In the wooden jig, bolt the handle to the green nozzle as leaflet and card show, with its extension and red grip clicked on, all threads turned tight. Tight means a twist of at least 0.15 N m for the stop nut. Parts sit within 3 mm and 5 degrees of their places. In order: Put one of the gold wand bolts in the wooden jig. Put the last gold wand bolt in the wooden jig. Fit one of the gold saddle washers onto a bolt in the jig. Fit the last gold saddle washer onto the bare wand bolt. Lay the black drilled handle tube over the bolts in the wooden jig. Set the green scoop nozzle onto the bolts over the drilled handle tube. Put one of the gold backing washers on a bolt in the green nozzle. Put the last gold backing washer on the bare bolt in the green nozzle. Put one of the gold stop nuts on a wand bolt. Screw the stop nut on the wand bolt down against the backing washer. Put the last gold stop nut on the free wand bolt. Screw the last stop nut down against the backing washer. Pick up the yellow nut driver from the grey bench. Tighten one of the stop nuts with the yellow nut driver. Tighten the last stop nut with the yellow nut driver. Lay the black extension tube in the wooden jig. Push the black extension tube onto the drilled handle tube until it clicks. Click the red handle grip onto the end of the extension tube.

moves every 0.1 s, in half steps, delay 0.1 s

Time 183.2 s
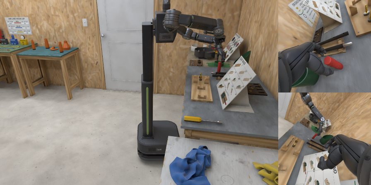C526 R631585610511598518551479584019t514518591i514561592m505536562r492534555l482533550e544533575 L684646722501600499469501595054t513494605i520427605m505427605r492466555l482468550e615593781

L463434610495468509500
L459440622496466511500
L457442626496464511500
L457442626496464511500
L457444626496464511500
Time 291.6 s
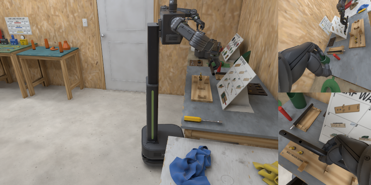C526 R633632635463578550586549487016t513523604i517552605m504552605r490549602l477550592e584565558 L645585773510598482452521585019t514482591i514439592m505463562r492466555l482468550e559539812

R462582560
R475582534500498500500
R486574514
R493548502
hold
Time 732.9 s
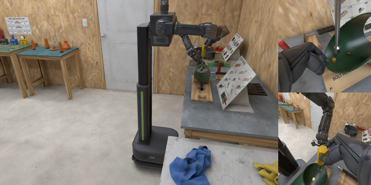C526 R631603678447585499499500600012t510524603i512559604m505538552r491536547l481536542e609557599 L631658689489587451404503527000t517463568i515460604m505464563r491466555l481468550e598582779

L498512498
L498512498
L498512498
Rt509537480 L496512498
L496508498
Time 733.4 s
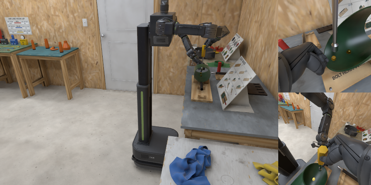C526 R631603678447585499499500600012t509524603i513559604m505538552r491536547l481536542e609557599 L632661689489587451404503527000t517463568i515460604m505464563r491466555l481468550e598584778

L496498498
hold
Li499499500
hold
hold
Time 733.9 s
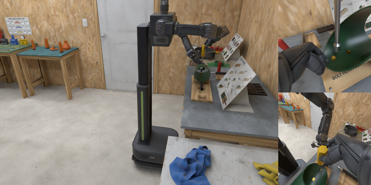C526 R631603678447585499499500600012t511524604i513559604m505538552r491536547l481536542e609557599 L631661689489587451404503527000t517463568i515460604m505464563r491466555l481468550e598585778

Li499497501
L498500500
hold
L498502500
hold
L498504500i499499500
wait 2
Rt509538479 Li500501500
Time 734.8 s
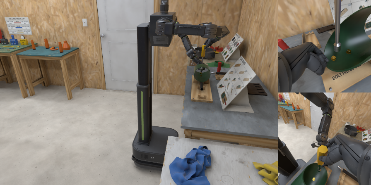C526 R630603678447585499499500600012t511524604i513559604m505538552r491536547l481536542e609557599 L632661689489587451404503527000t517463568i514460604m505464563r491466555l481468550e598585778

Li499497501
Li500501499
hold
Li500499500
Rt502538479 Li500503499
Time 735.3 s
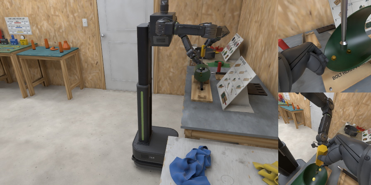C526 R631603678447585499499500600012t516524604i512559604m505538552r491536547l481536542e609557599 L632661689489587451404503527000t517463568i515461603m505464563r491466555l481468550e598585778

L496502498i500499501
Li501504499
Li500502499
Li500504498
L496502498i500504498
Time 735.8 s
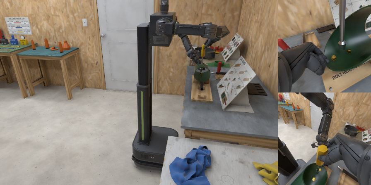C526 R631603678447585499499500600012t514524604i512559604m505538552r491536547l481536542e609557599 L632662689489587451404503527000t517463568i515464602m505464563r491466555l481468550e598585778

hold
L498502498i501503499
L498502498
hold
L498502498
hold
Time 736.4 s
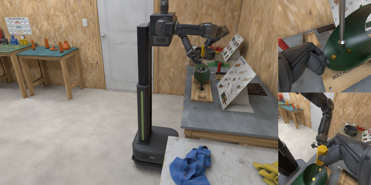C526 R631603678447585499499500600012t514524604i512559604m505538552r491536547l481536542e609557599 L631662689489587451404503527000t517463568i517469600m505464563r491466555l481468550e598585778

Rt502538479i509457474 L496502498i499499500
hold
L496504500i499498501
Li500500501
hold
Rt507537480
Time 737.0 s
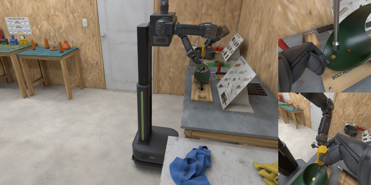C526 R631603678447585499499500600012t510524603i513559604m505538552r491536547l481536542e609557599 L631662689489587451404503527000t517463568i516470600m505464563r491466555l481468550e598585778

Li499497501
L500504498
Rt510537481 L500504498i499498500
Li499498500
L500504498i498497501
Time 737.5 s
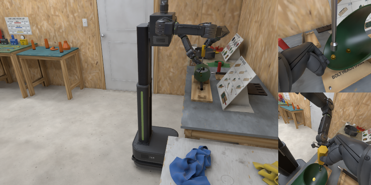C526 R630603678447585499499500600011t509525603i513559605m505538552r491536547l481536542e609557599 L631662689489586451404503527000t517465568i516468601m505464563r491466555l481468550e598585778

L500502498i498496501
Li497495501
Li497495501
Li497494502
hold
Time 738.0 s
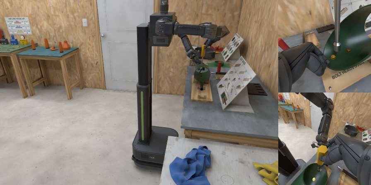C526 R630603678447585499499500600012t511524604i513559604m505538552r491536547l481536542e609557599 L631662689489587451404503527000t517465568i516467602m505464563r491466555l481468550e598585778

Li496493502
Li496493502
Li496492502
Li496491502
Rt508538479
Li495490503
L500502500
Li495490503
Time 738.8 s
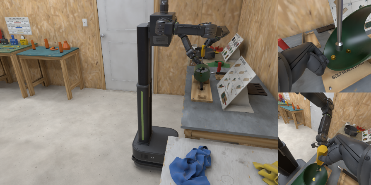C526 R630603678447585499499500600012t513524604i513559604m505538552r491536547l481536542e609557599 L631662689489587451404503527000t517464568i515465603m505464563r491466555l481468550e598585778

Li494488503
L500504498i493486503
Li493485503
hold
L500504498i493487502
Rt504538479i509458475 Li493486502
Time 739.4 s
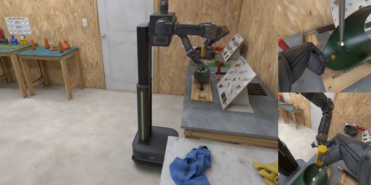C526 R630603678447585499499500600012t515524604i513559604m505538552r491536547l481536542e609557599 L631661689489586451404503527000t517463568i515461604m505464563r491466555l481468550e598585778

hold
L500504500
Li493487502
hold
hold
R500494502t503538479 L500504498
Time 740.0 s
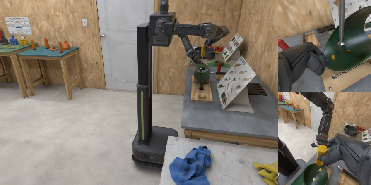C526 R630603678447585499499500600012t515524604i512559604m505538552r491536547l481536542e609557599 L631661689489586451404503527000t517463568i514458605m505464563r491466555l481468550e598585778

R500490506
R500496512 Li494490501
R500504516 L500502498
R500514518 Li494491501
R503516520
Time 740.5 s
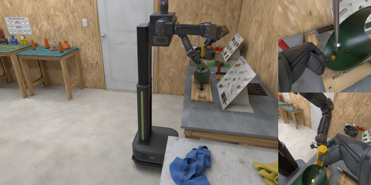C526 R631603680447585499499500600012t513524604i512559604m505538552r491536547l481536542e610557601 L631661689489587451404503527000t517463568i514457605m505464563r491466555l481468550e598585778

R503518520 Li495492501
R501516520 Li495493501
R500510512
R498504506 Li495494501
Li496495501
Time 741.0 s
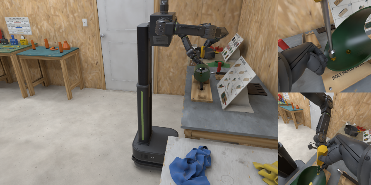C526 R632607685447585499498500600012t513524604i512559604m505538552r491536547l481536542e610559605 L631661689489587451404503527000t517463568i514456606m505464563r491466555l481468550e598585778

hold
hold
R500502496
R500508494t503538479
R502512494502502500500 Li496496501
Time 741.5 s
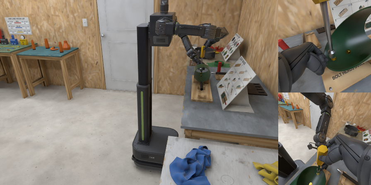C526 R632607685447585499499500600012t513524604i512559604m505538552r491536547l481536542e610559606 L631661689489587451404503527000t517463568i514456606m505464563r491466555l481468550e598585778

R502512494
R500508494 Li497499500
hold
hold
Li497498500
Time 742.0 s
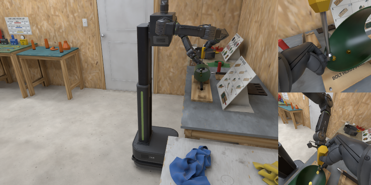C526 R632609684447585500499499600012t510524604i512559604m505538552r491536547l481536542e610561605 L631661689489587451404503527000t517463568i514457605m505464563r491466555l481468550e598585778

Li497499500
Rt508537480i509457474 Li497498500
Li498501499
Li498500500
hold
L496504500
Li498500500
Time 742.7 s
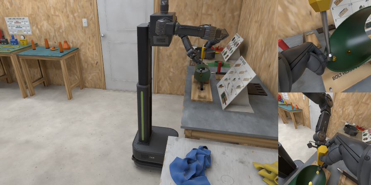C526 R632609684447585500499499600012t511524604i513559604m505538552r491536547l481536542e610561605 L632661689489587451404503527000t517463568i514458605m505464563r491466555l481468550e598585778

hold
L496502500
Li498501499
L496504498
hold
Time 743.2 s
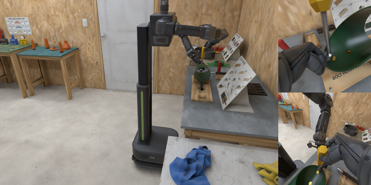C526 R632609684447585500499499600012t511524604i513559604m505538552r491536547l481536542e610561605 L632661689489587451404503527000t517463568i514458605m505464563r491466555l481468550e598585778

L496504498i499503499
Li499502500
hold
Li499502499
L496502500
